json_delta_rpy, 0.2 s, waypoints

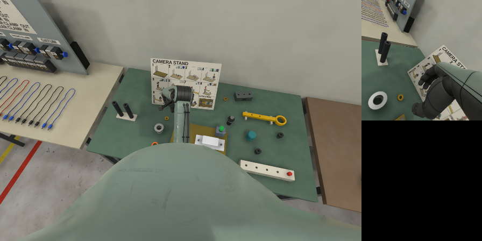R 622 23 177, 0 0 -100, 94 35 0, 52, tips 19 21 149, 30 92 150, 8 92 150, -13 48 80. Base. Camera 95 -4 942, 49 -3 -87, -6 -100 0

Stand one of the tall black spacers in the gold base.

{"arm": {"position": {"x": 13.2, "y": 49.3, "z": 0.0}, "rotation": {"roll": 0.8, "pitch": -0.8, "yaw": 3.7}, "thumb": {"thumb_x": 0.1, "thumb_y": -0.3, "thumb_z": 0.0}, "index": {"index_x": 0.0, "index_y": 0.1, "index_z": 0.0}, "middle": {"middle_x": 0.3, "middle_y": 0.6, "middle_z": -0.1}, "ring": {"ring_x": 0.0, "ring_y": 0.0, "ring_z": 0.1}}, "base": {"forward": 0.1, "left": 0.0, "turn_left": 0.0}}
